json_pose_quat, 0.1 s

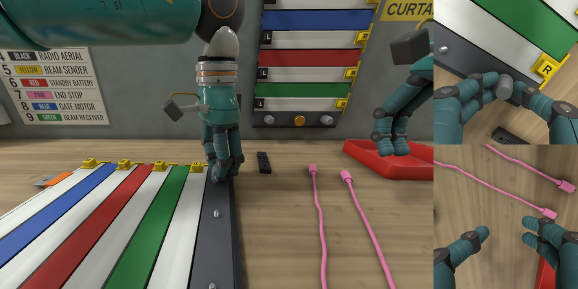R 372 -257 965, 0 0 -100, 100 3 0, 40, tips 0 -30 146, 12 28 147, -12 28 147. L 448 -2 897, 0 -1 -100, 89 45 -1, 15, tips 0 16 145, 12 -16 146, -12 -17 146. Base. Head 0 24. Camera 200 0 1056, 91 0 -41, 0 -100 0
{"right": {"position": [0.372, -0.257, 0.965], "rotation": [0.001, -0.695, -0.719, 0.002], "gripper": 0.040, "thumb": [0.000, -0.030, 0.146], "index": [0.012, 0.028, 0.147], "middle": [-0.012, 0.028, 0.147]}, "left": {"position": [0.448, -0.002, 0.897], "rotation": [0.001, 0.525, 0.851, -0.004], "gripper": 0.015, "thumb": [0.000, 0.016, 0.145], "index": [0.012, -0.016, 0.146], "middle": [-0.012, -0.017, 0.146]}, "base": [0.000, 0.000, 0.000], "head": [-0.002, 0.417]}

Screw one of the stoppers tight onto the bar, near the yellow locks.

{"right": {"position": [0.373, -0.257, 0.965], "thumb": [0.000, -0.029, 0.146]}, "left": {"position": [0.448, -0.003, 0.897], "rotation": [0.002, 0.712, 0.703, -0.008], "gripper": 0.000, "thumb": [0.000, 0.010, 0.143], "index": [0.012, -0.011, 0.145], "middle": [-0.012, -0.011, 0.144]}, "head": [-0.005, 0.417]}
